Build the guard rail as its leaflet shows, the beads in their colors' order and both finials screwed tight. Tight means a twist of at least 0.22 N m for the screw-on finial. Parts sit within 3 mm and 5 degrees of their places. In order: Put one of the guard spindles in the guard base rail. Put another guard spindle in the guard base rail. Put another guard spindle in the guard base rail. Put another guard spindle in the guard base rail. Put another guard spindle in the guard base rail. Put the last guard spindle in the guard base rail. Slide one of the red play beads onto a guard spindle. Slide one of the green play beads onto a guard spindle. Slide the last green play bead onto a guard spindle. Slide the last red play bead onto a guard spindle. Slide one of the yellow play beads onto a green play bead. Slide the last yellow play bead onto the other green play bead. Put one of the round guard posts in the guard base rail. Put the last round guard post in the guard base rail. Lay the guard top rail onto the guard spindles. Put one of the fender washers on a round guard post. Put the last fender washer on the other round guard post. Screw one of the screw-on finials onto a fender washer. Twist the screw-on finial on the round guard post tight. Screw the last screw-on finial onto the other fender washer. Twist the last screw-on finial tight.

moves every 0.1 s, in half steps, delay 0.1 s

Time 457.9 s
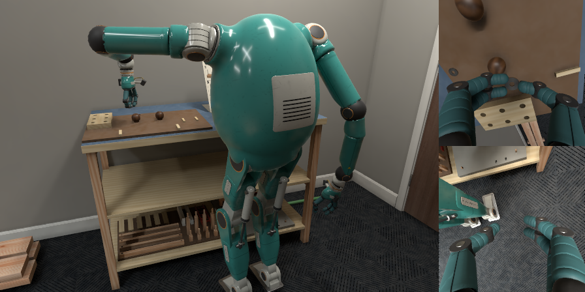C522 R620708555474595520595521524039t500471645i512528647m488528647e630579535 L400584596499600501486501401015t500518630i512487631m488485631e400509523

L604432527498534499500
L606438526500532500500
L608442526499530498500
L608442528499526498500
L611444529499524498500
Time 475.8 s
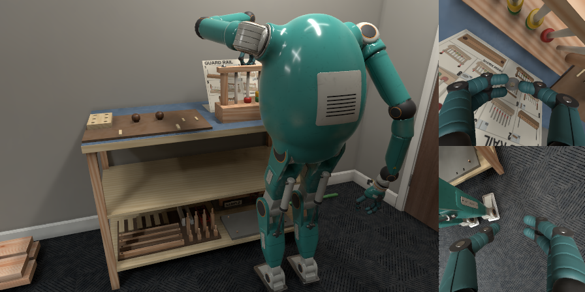C522 R671708556478595524598521507039t500471645i512528647m488528647e677579534 L540550663500600500433500425015t500518630i512487630m488486630e487501613

L612470485500514500500
L622466483500514500500
L628466483500516500500
L628466483500520500500t500495497m500503499e603470523
L628468483500522500500e605468516
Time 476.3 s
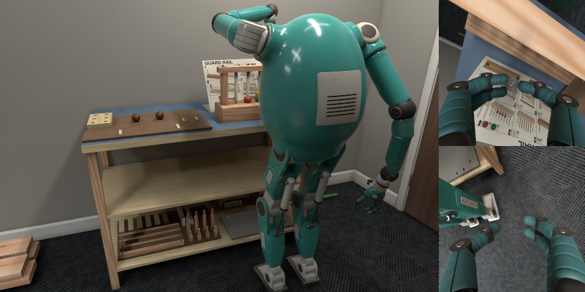C522 R671708556478595524598521507039t500471645i512528647m488528647e677579534 L575540658500600500422500437015t500518630i512487630m488486630e512495621

L627468481501524498500
L624474482499528498500
L616474484502532499500
L592488489502536499500
L562500492502534499500
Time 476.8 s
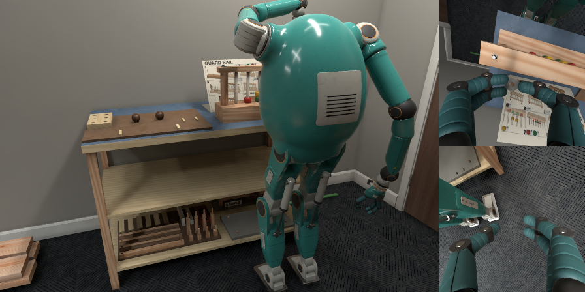C522 R671708556478595524598521507039t500471645i512528647m488528647e677579534 L604533654500600500409500458015t500518630i512487630m488485631e541490621

L528510497499522498500
L508514500499510498500
L500512500
hold
hold
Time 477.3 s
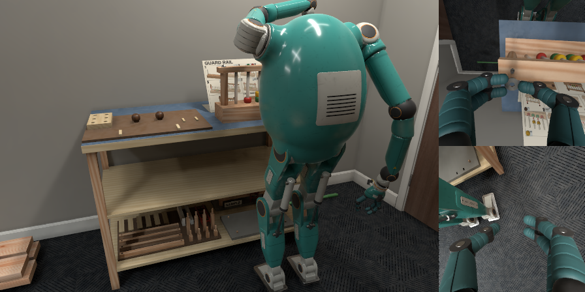C522 R671708556478595524598521507039t500471645i512528647m488528647e677579534 L610536653500600500404500471015t500518630i512487630m488485631e544492621

L498500501
hold
hold
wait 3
L503512495
L504524491
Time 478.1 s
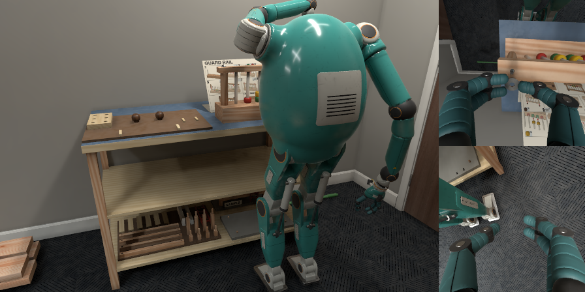C522 R671708556478595524598521507039t500471645i512528647m488528647e677579534 L610536653500600500404500471015t500518630i512487630m488485631e544492621

L504528491
L501522496
L501514498
L499506498
hold
